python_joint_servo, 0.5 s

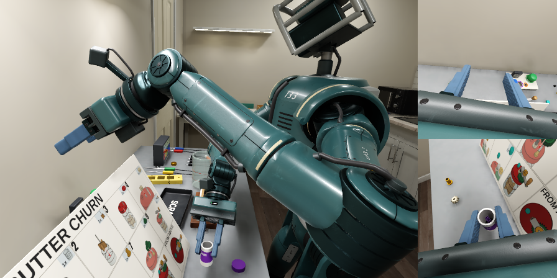R joints 57 -1 -92 96 -139 43 21, 313 255 73, 10 77 -64, 99 -13 0, 28. L joints 67 76 -43 115 -114 66 33, 536 358 359, 82 -7 -57, -9 -100 -1, 61. Torso joints 480. Base. Camera 273 768 499, 8 -96 -28, -99 -10 4
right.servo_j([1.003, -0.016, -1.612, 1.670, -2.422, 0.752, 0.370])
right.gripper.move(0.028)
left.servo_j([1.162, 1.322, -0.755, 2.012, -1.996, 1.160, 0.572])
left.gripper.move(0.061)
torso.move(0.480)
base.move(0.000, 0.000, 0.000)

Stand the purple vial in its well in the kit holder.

right.servo_j([1.079, 0.214, -1.485, 1.967, -2.407, 0.923, 0.515])
right.gripper.move(0.022)
left.servo_j([1.163, 1.321, -0.754, 2.011, -1.995, 1.162, 0.571])
